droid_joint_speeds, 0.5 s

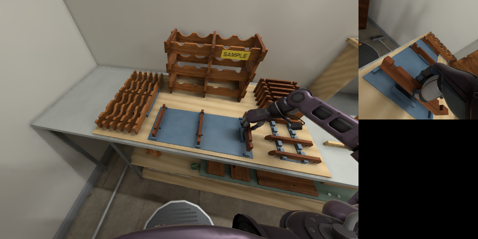R joints 47 75 -53 91 114 -70 -70, 430 -328 873, 0 0 -100, 25 97 0, 7, tips 13 30 104, 19 49 105, 6 49 105, -8 36 47, -18 35 43. Torso joints 625. Base. Head -3 51. Camera 126 -8 1340, 63 -4 -78, -6 -100 0

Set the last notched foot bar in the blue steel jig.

[-0.01, 0.00, 0.00, 0.00, 0.00, 0.01, -0.01, 1.00, 0.000, 0.000, 0.000, 0.000, 0.000, 0.000, 0.000, 0.000, 0.000, 0.000, 0.000, 0.000, 0.003, -0.004, 0.009, 0.000, 0.000, 0.000, 0.000, 0.00, 0.00]
